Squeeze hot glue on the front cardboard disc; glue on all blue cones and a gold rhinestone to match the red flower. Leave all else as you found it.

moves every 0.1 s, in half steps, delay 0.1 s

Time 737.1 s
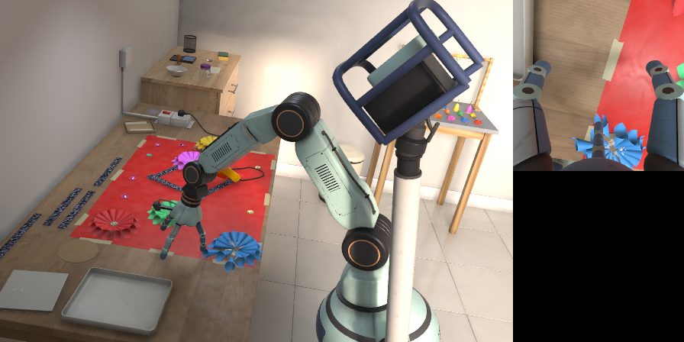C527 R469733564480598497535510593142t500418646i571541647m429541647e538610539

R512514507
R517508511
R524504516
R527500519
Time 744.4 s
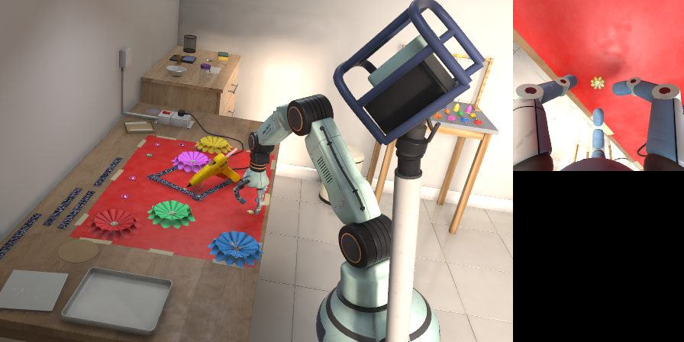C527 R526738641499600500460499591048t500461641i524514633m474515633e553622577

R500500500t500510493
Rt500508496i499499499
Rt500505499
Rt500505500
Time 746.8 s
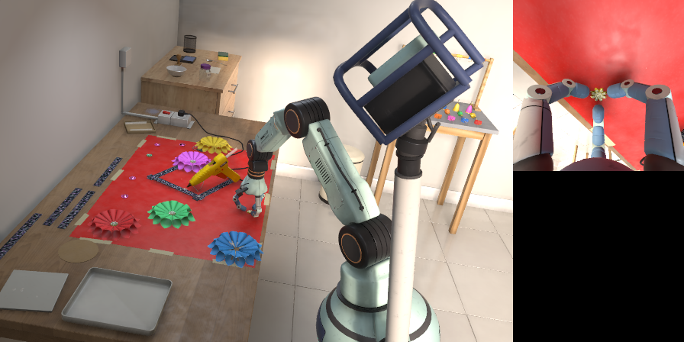C527 R526744640499600501460499592030t500477633i520511633m480511633e551624579

R500504500
R499504502
R499504502
hold
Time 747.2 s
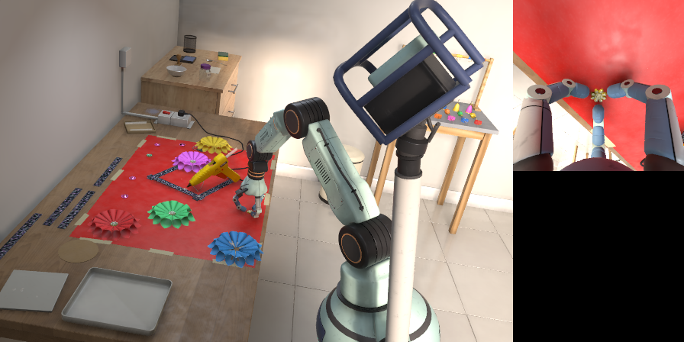C527 R526745640499600501460499592030t500477633i520511633m480511633e551625579

hold
hold
R500502500
hold
R500504500
hold
hold
R500504500i501501500
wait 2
Rt500501500i498499499m502499499
R500502500t500503499i495497498m504498498
Rt500505498i493496496m507496496
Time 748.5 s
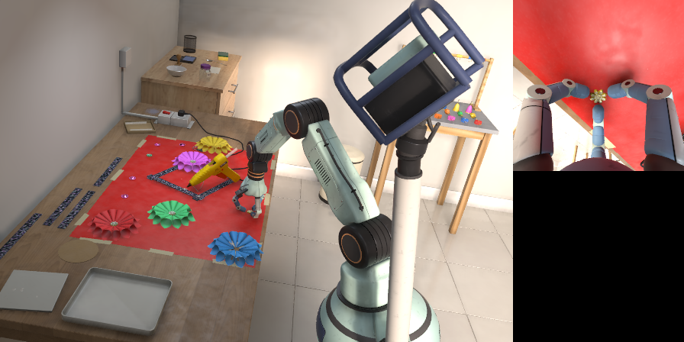C527 R526746640499600501460499592029t500477632i519511632m481511632e551625579

R502502501t500505497i493496496m507496496
R507500499t500504498i495497497
R510500497t500503499i496498499m504498499
R507500499t500500501i500500501m500500501
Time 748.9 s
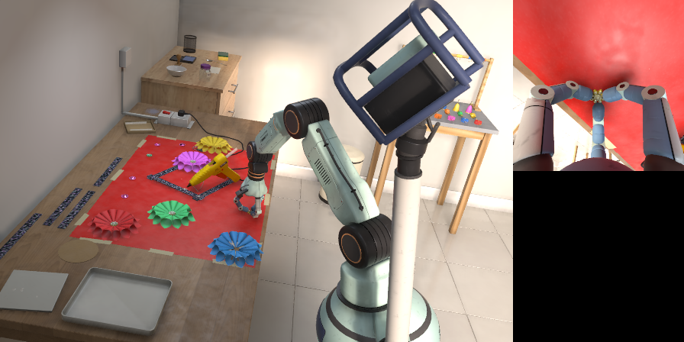C527 R527746640499600501460499591016t500482630i513507629m487507629e552625579

Rt500500501
R500502500t500501501i499499501m501500501
R500500500t500502500m501499500
Ri498499500m502499500
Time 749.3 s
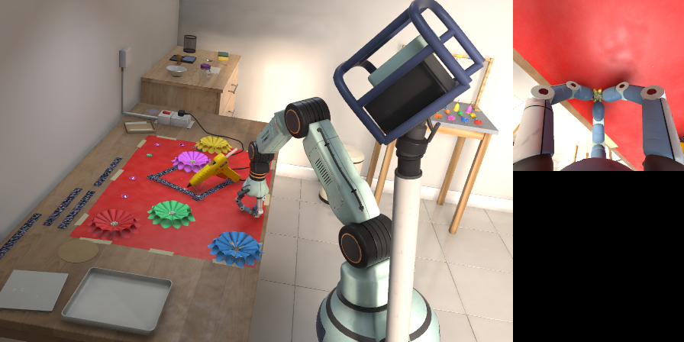C527 R527746640499600501460499592016t500482631i513508630m487508630e552625579

R500498500t500502500
R504498500t500501500i499500500m501500500
R511500500t500500501m500500501
R522500498t500499501i502501501m498501501
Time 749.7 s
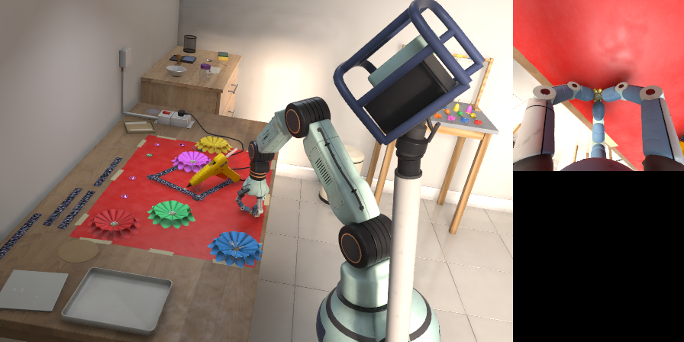C527 R528745640499600501460499592013t500484631i512507630m488507630e552624579

R534500496m498501502
R542500497t500498501i504502502m496502503
R542502497497500501500m496502503
R529502497m495502503
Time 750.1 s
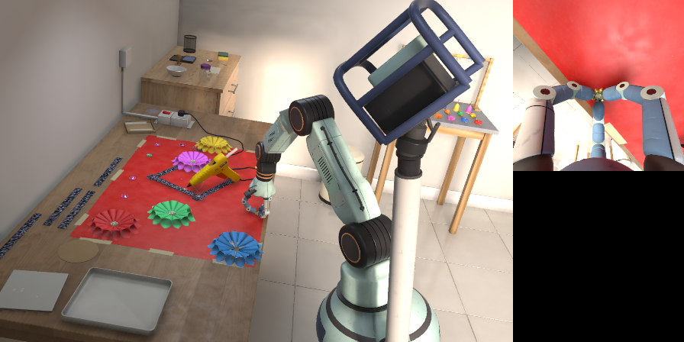C527 R536745639499600501460499592017t500483632i515509632m486508631e556622579

R511500500500500500500m498501501
R500500500
Rm501500499
R500500500
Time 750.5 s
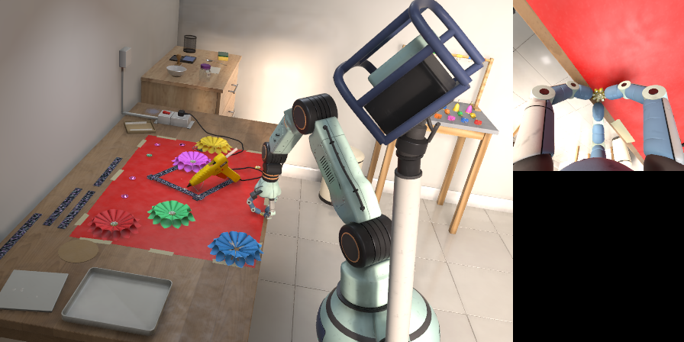C527 R538745639499600500460499591021t500482633i516509632m483509633e556621579

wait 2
R502500501
R504500500
R507500499
R505500498
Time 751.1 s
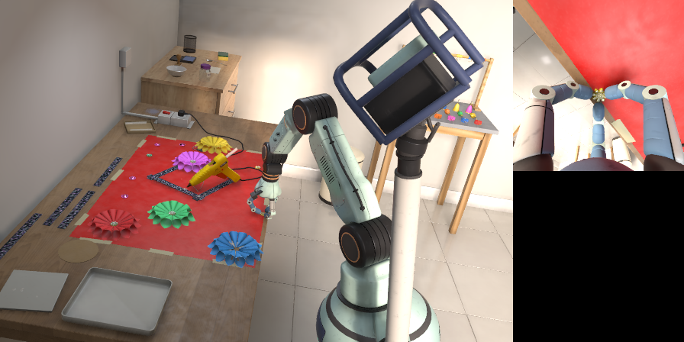C527 R539745639499600500460499591021t500482633i516509632m484509633e557621579

R503500499
hold
hold
hold
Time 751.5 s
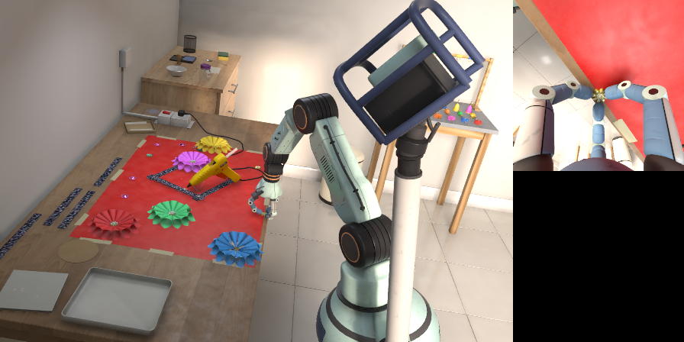C527 R539745639499600500460499591021t500482633i516509632m484509633e557621579

R500502500
hold
R500502500
R500502500
hold
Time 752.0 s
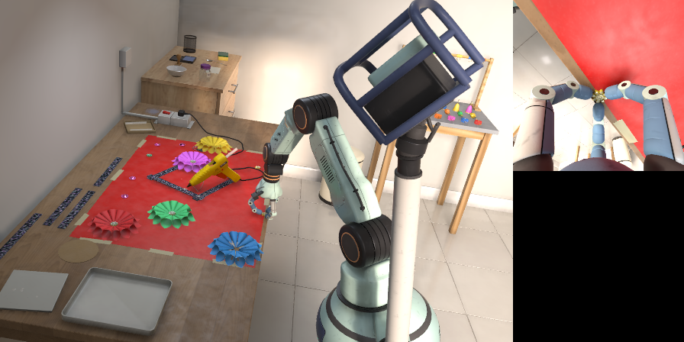C527 R539746639499600500460499591021t500482632i516509632m484509633e557621579

hold
hold
R500504500
hold
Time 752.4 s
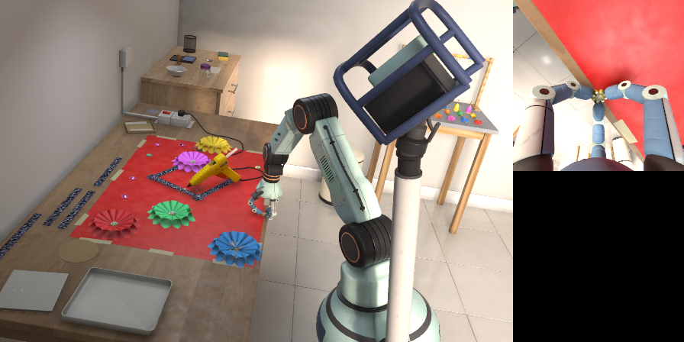C527 R539746639499600500460499591021t500482632i516509632m484509632e557621579

hold
hold
Rt500499501
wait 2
Rt500504500i496498500m504497500
R500506500
Rt500504500
R500506500t500500499i498499499m502499499
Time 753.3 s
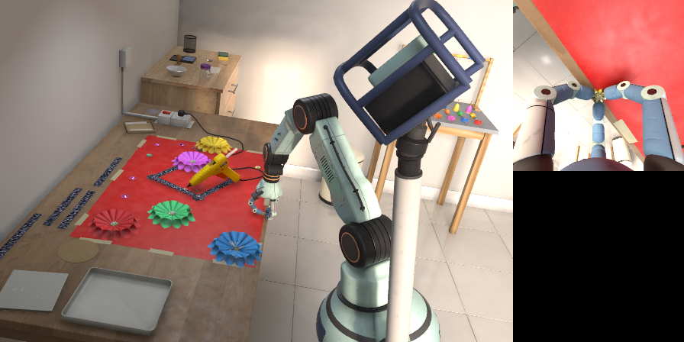C527 R539746639499600500460499591018t500483633i515509633m485508633e557621579

R500506500t500502498i496498497m504498497
hold
R500504500
hold
hold
R500504500
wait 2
R500502500
R500498500
R500496500
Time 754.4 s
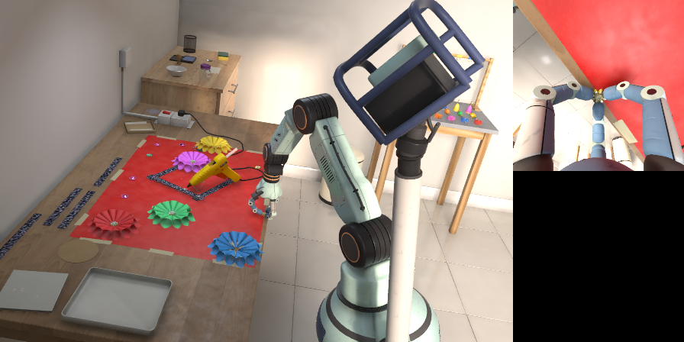C527 R539746639499600500460499591017t500483632i514508632m486508632e557621579

R500494500
R500494500
R500494500m502499499
R500494500
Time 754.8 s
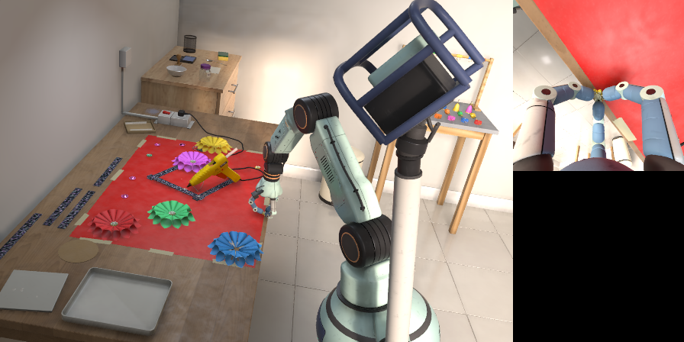C527 R539744639499600500460499591014t500484631i513507631m487508631e557620579

R500494500t500501500
R500496500m502499500
Ri499499500
hold
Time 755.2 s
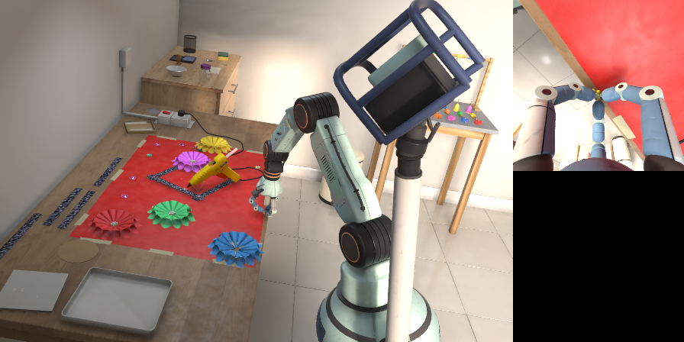C527 R539743639499600500460499591012t500485631i512507631m489507631e557620578

Rt500501500
hold
R500504500i498499499
R500510500
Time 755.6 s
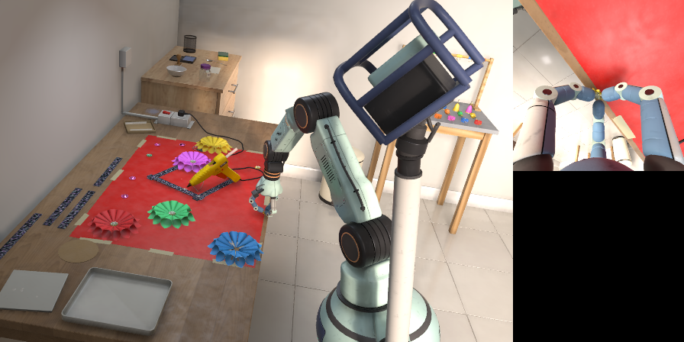C527 R539743639499600500460499591011t500486631i512507632m489507631e557620578

R500512500i498499499
R502510501m501499500
R502506501t500500501
R500504500t500500501i496498497
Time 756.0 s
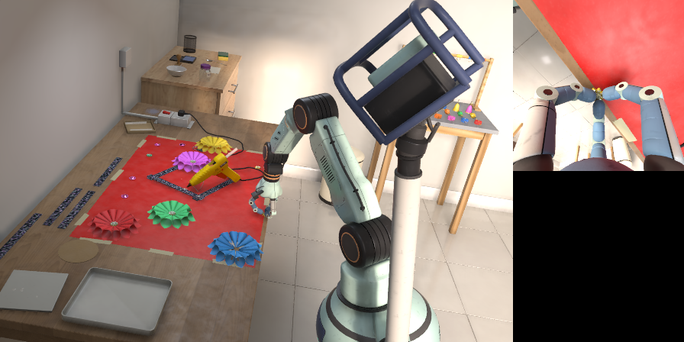C527 R539745639499600500460499591009t500488630i513508633m491505629e557621579

Ri496497497
hold
hold
Rt500497502i499499498m497502502
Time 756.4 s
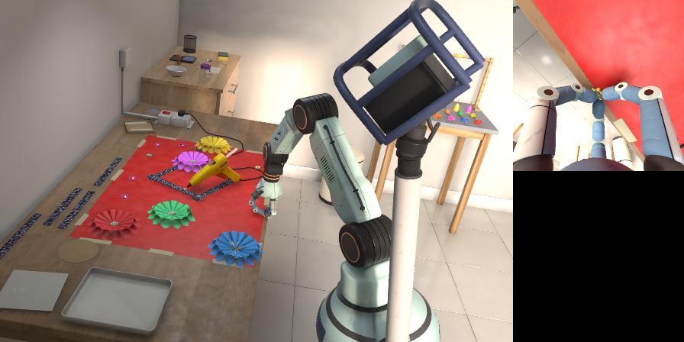C527 R539745639499600500460499591008t500488629i512508633m491505629e557621579

Rt500492503i504502499m492504503
Rt500489504i507504500m489506504
Rt500489504i507504500m489506504
Rt500491503
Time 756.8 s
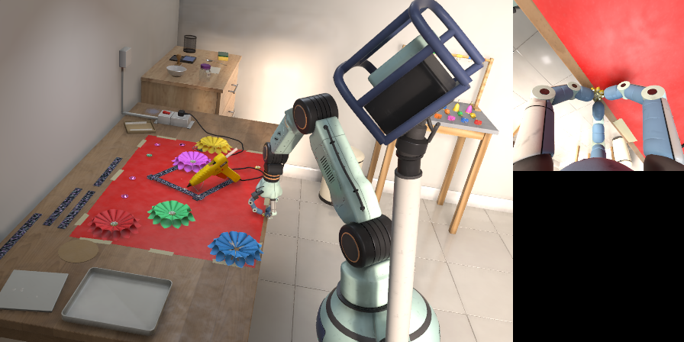C527 R539745639499600500460499591023t500481631i518511633m483510632e557621579

Rt500492503m497502500
Rt500493503i501500500
hold
Rt500495504
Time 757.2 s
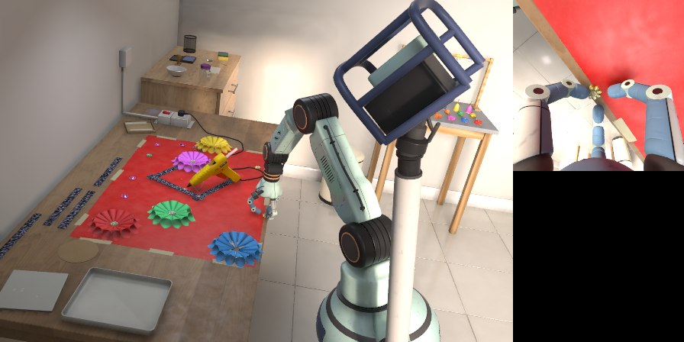C527 R539745639499600500460500591031t500476631i520512633m480512632e557621579

hold
Rt500497504
Rt500497504
hold
R498506499t500497504
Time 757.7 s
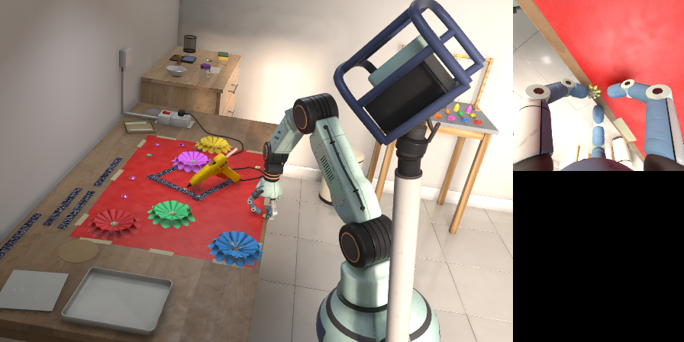C527 R539745639499600500460500591031t500476632i520511633m480512632e557621579

R496506500
R494506500
R494506500t500498504
R496504500
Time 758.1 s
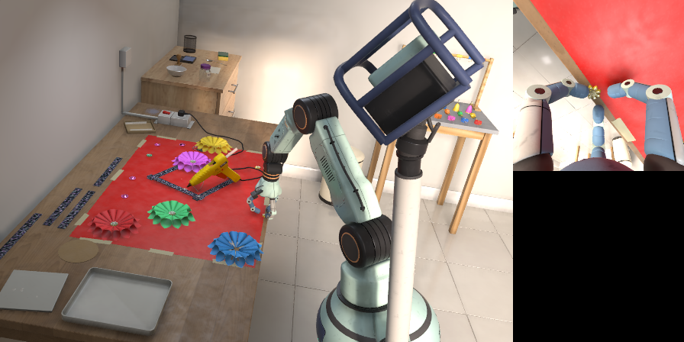C527 R539745639499600500460500591031t500476632i520511633m480512632e557621579

R496502500
R498502499
R498500499
R498496495
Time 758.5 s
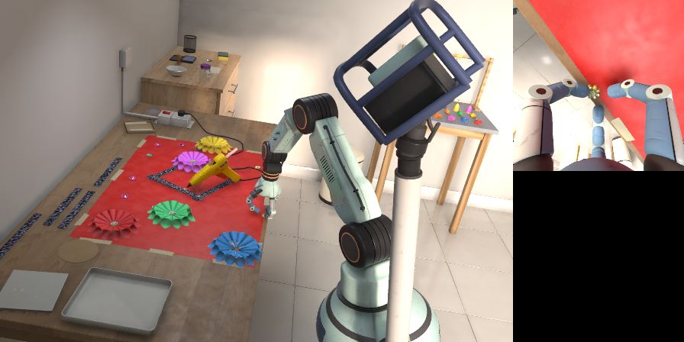C527 R538744639499600500460500591031t500476634i520511633m480512632e557621579

R498492488
Rt500499500
Rt500502497
hold
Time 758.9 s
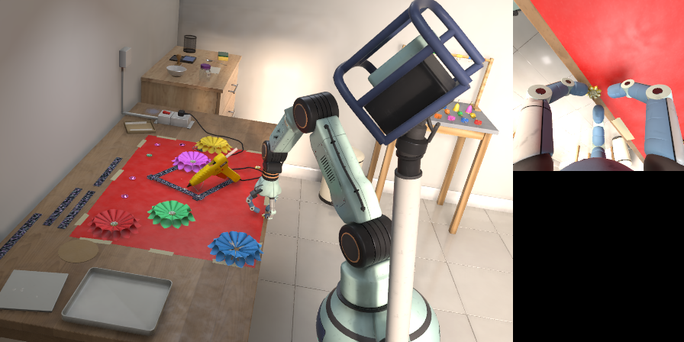C527 R538743638499600500460499591031t500475634i520511633m480512632e557619577

hold
Rt500501499
hold
R501500498
R506502496
R511502494
R508506497
